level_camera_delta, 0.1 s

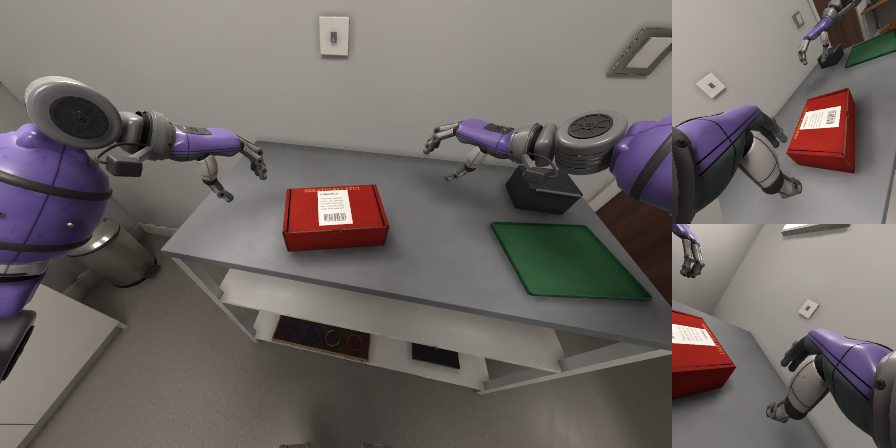R 233 281 440, -32 86 38, -55 -50 66, 59, tips 15 9 124, 21 84 125, 4 84 125, -12 85 122. L -179 272 350, 15 98 15, -72 21 -67, 60, tips 15 -9 125, 21 -84 125, 4 -84 125, -12 -85 122. Base. Head 0 48. Camera 442, 0 74 67, 100 0 0

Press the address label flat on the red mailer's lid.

R500500500500500500501t500500500i500500500m500501500r499500500 L461488501503488496501t500500500i500500500m500500500r500500500
